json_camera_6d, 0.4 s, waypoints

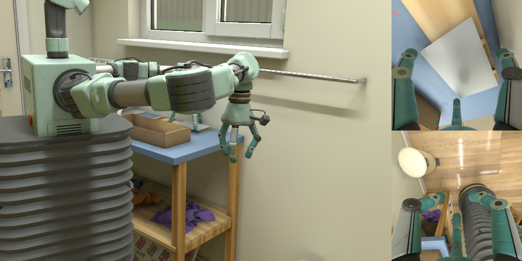R 114 66 1151, -3 97 25, -97 3 -23, 52, tips 0 -35 147, 30 17 147, -29 17 147. L -32 -32 1879, -4 97 24, 64 -16 75, 142, tips 0 86 145, 75 -43 145, -74 -43 144. Base. Camera 483, 2 -97 -26
{"right": {"position": [0.114, 0.066, 1.151], "rotation": [0.234, 0.254, -0.938, -0.972, 0.033, -0.234], "gripper": 0.052, "thumb": [0.000, -0.035, 0.147], "index": [0.030, 0.017, 0.147], "middle": [-0.029, 0.017, 0.147]}, "left": {"position": [-0.032, -0.032, 1.879], "rotation": [-0.770, -0.184, 0.610, 0.636, -0.164, 0.754], "gripper": 0.142, "thumb": [0.000, 0.086, 0.145], "index": [0.075, -0.043, 0.145], "middle": [-0.074, -0.043, 0.144]}, "base": [0.000, 0.000, 0.000]}

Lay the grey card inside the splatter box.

{"right": {"position": [0.114, 0.066, 1.151], "rotation": [0.234, 0.253, -0.939, -0.972, 0.033, -0.234], "gripper": 0.052, "thumb": [0.000, -0.035, 0.147], "index": [0.029, 0.017, 0.147], "middle": [-0.029, 0.017, 0.147]}, "left": {"position": [-0.033, -0.027, 1.881], "rotation": [-0.771, -0.184, 0.610, 0.636, -0.168, 0.753], "gripper": 0.142, "thumb": [0.000, 0.086, 0.145], "index": [0.074, -0.043, 0.145], "middle": [-0.075, -0.043, 0.145]}, "base": [0.000, 0.000, 0.000]}
